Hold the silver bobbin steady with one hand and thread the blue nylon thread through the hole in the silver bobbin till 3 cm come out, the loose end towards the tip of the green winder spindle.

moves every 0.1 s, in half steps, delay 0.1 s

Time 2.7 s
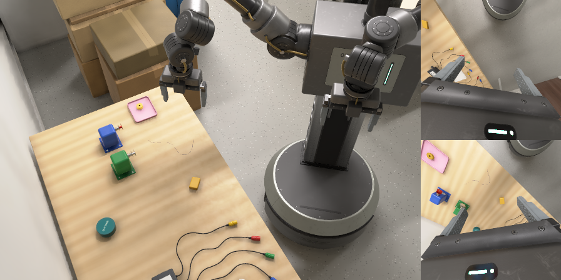C553 R472775489500600500598500480110e484695550 L582743438500600500598500480110e642680484

hold
R500496500 L500496500
R500484500e500486500 L500484500e500486500
R500470500e500470500 L502470500e500468500
R502454500e500456500 L502456500e500456500
R502446500e504450500 L502446500e500454502
R502446500e504450500 L500444500e500454504
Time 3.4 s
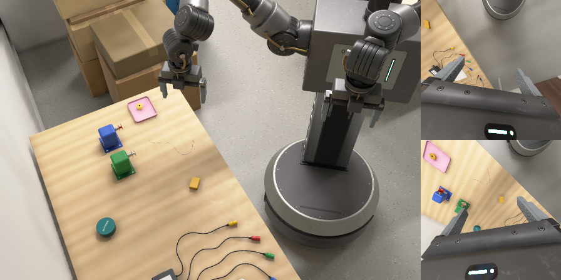C553 R472771489500600500598500480110e485690550 L582739438500600500598500480110e642675484

R500454500e502454500 L500452500e500456502
R500458500e500456500 L500458500e500456500
R500456500e500456500 L500458500e500456500
R500454500e500456500 L500456500e500456500
R502454500e500456500 L502456500e500458500
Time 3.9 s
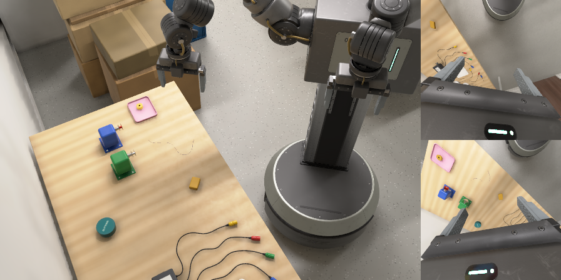C553 R472757489500600500598500480110e485678550 L582725438500600500598500480110e642663484

R502458500e500458500 L502458500e500458498
R502458500e500458500 L502458500e500458500
R500460500e498460500 L500460500e500458500
R500468500e494464499 L500468500e500458496
R500484500e492476499 L500484500e501470494
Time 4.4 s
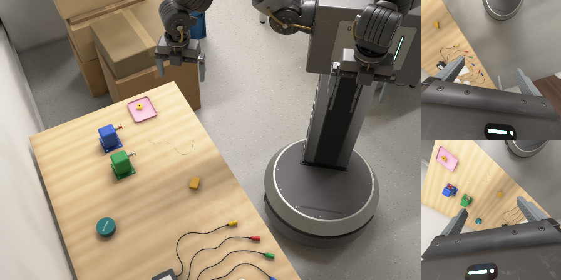C553 R472746489500600500598500480110e485667550 L582714438500600500598500480110e642652484

L500494500
R500500500
hold
hold
hold
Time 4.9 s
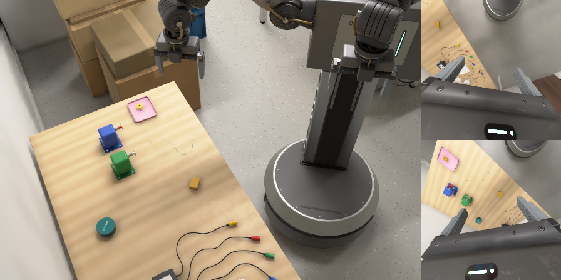C553 R472744489500600500598500480110e484664550 L582712438500600500598500480110e642649484

hold
R498500502
R491502507498502500500
R482506514496502500500
R475510521494502499500
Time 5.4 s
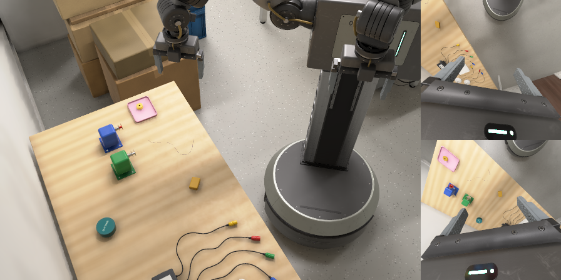C553 R472744489500600500598500480110e484664551 L582712438500600500598500480110e642649484

R468514528494504499500e490518535
R461520536494506499500e489522541
R459528539492504499500e486532547
R456538543492504499500e481542552
R456548547492504497500
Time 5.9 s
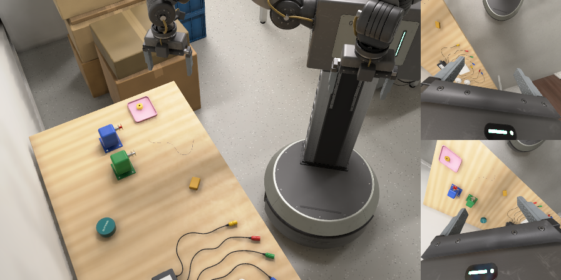C553 R462750498501600493597497476110e481670561 L582712438500600500598500480110e642649484

R458558547492502497500
R462568546493500495500
R469578542493498495500e474572547
R477588537495496495500e473582543
R486598531495492495500e472588533
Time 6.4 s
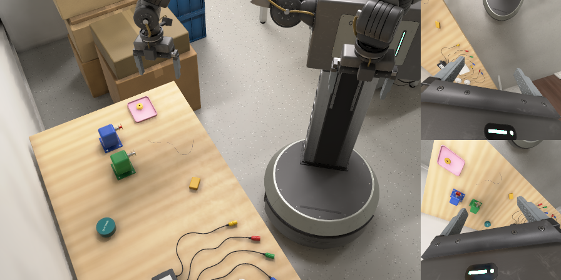C553 R452767509506599485597491476110e475685574 L582712438500600500598500480110e642649484

R493602523497490494500e473586521
R501606512497486494500e474586513
R510606503499482496500e474588499
R517604492500478498500e475586493
R522598485500474498500e476580481
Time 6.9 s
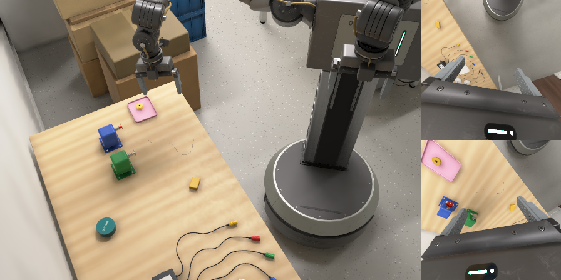C553 R452794513513598484598485489110e468708579 L582712438500600500598500480110e642649484

R523592479502472500500e477570471
R523584475502470502500e480564463
R522574470503468504500e481554457 Le500504502
R520564468503468506500e484546454 Le500498500
R516554468503468508500e484534450
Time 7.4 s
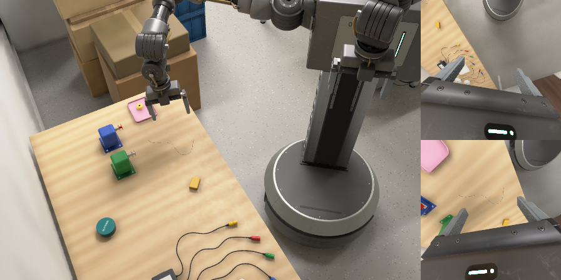C553 R457814508516598488598486512110e462726571 L582712438500600500598500480110e642650484

R510544471503468510500e486524452
R505534474505468511500e490520452 Le500500500
R501524474505472511500
R497518475504474513500
R494516483505476511500
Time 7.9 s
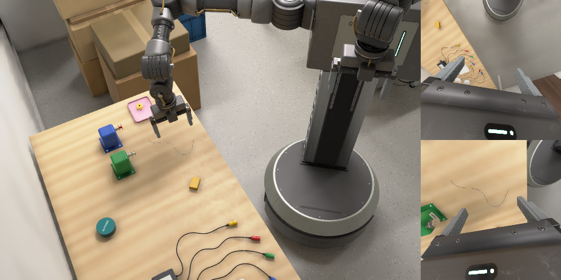C553 R459826499509600496591493540110e459732558 L582712438500600500598500480110e642649484

R492510485503480510500
R491506489503484508500
R493502491503488508500e498496482
R495500493501492506500e498496488
R497500496
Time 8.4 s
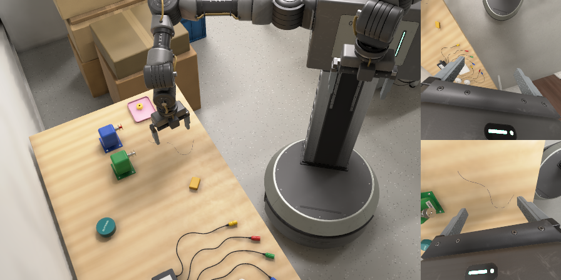C553 R457828496501600500584499554110e458733551 L582712438500600500598500480110e642649484

R498500498500498502500
hold
hold
R502510500500500500484
R502522498500500500460
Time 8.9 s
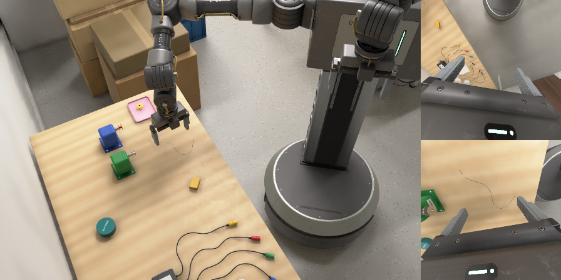C553 R456828496500600500584500555110e458732550 L582712438500600500598500480110e642648484

R502536498500500500460
R502544498500498500460
R502546498500498500463
R502542498500500500461
R500538500
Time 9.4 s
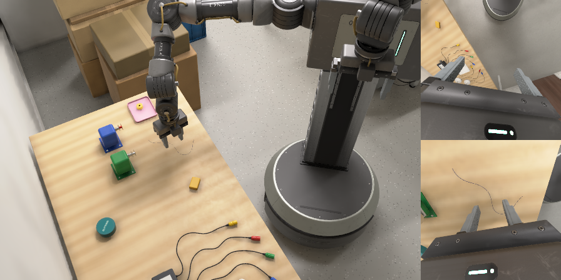C553 R457838495500600500583500556043e458734546 L582712438500600500598500480110e642648484

R500534500500500500482
R500528500
R500522500
R502514500
R502508500
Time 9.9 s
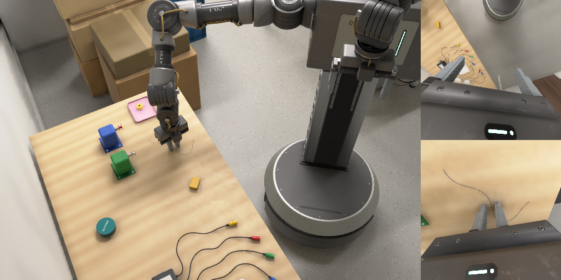C553 R457846495500600500583500556018e458737542 L582712438500600500598500480110e642648484

hold
hold
hold
R500504500500500500495
R500502500
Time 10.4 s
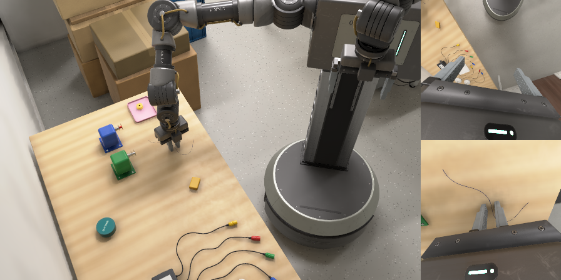C553 R457846495500600500583500556017e458737542 L582712438500600500598500480110e642648484

hold
R500502500500500500497
hold
R500502500500500500497
hold
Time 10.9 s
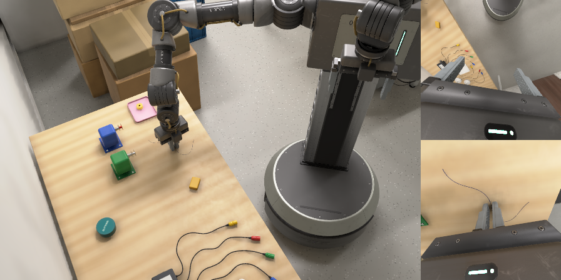C553 R457846495500600500583500556002e458737542 L582712438500600500598500480110e642648484

R500502500500500500497
hold
hold
hold
hold
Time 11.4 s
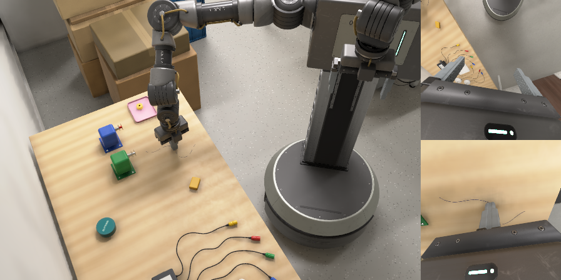C553 R457846495500600500583500556000e458737542 L582712438500600500598500480110e642648484

hold
R500488500
R500470500
R500448500
R502436500
R502442500
R500456500
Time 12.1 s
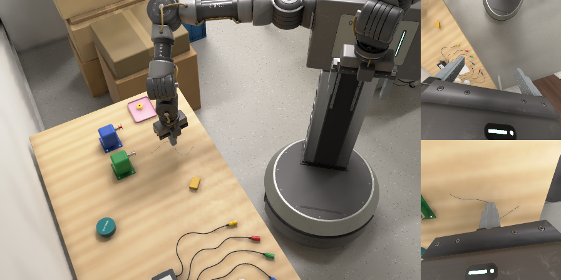C553 R457837495500600500583500556000e458734547 L582712438500600500598500480110e642648484

R500478500
R500492500
hold
hold
hold
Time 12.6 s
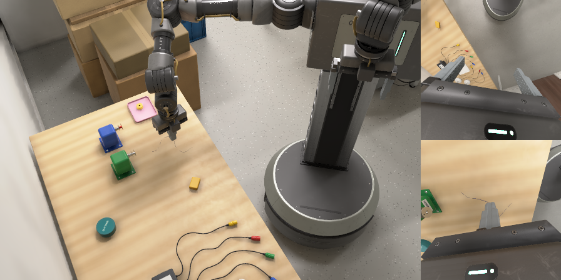C553 R457831495500600500583500556000e458733549 L582712438500600500598500480110e642648484

hold
hold
hold
hold
R500500500
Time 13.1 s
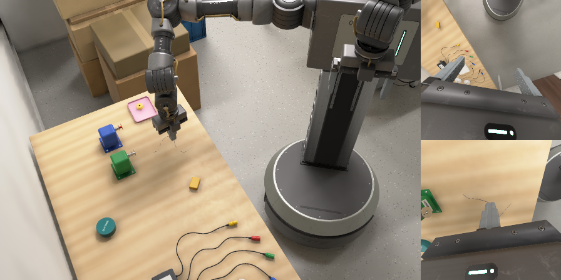C553 R457831495500600500583500556000e458733549 L582712438500600500598500480110e642648484

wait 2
R504496497500502500500 L500504500500500502500
R511494491502504500500 L498510498500500504493
R523488481502506498500 L495520495499498506500
R534482472504510499500 L491530493497498510485
R545474461506514499500 L487544490496496516500
R556468453508518497500 L483554488496496518490
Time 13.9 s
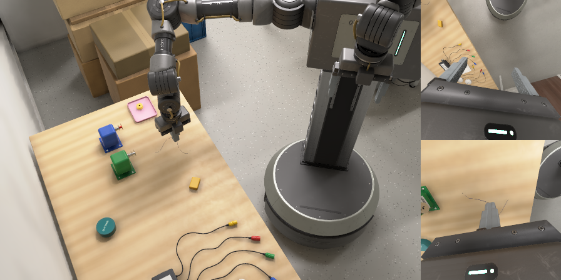C553 R460829493501600501585499553000e458733545 L581715438497600499598503481099e644648481

R568460442509522495500e501490424 L482562486495496522500
R574458437509524495500e506484416 L478568483495496524490
R577456435508526497500e509474408 L476570483495494526500
R579456435510526497500e516462403 L476572483495494526491
R579456435511526495500e524446400 L478570483493494525500
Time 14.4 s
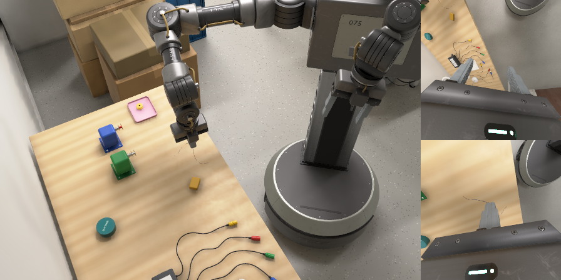C553 R476820479504600507593493536000e459730526 L576730434480598495597519484075e651652469

R579454433511526495500e530440403 L478572485493496525491
R579454435509526495500e540436406 L478568483495496526500
R579456435511526495500e543448411 L476572485495496526493
R579460433510526497500e545464417 L476572483495494526500
R579464431510526497500e553474414 L476572483495494526493
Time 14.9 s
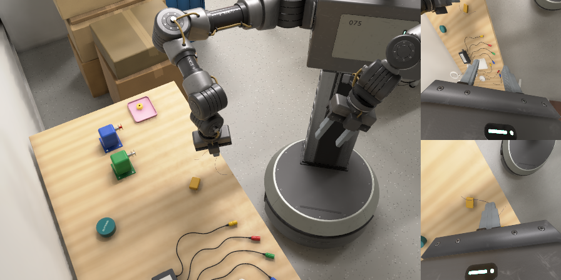C553 R496809462510599514598488513000e467716502 L569748430460591489591539487051e654660456

R581466431512526498500e559474415 L478572483497496526500
R581470431512526498500e565476417 L478568483497496526493
R583474432512528499500e570480420 L478570483497496528500
R585476430512528501500e576486421 L480570483495496526495
R585476430514528500500e584484424 L480566485495496524500
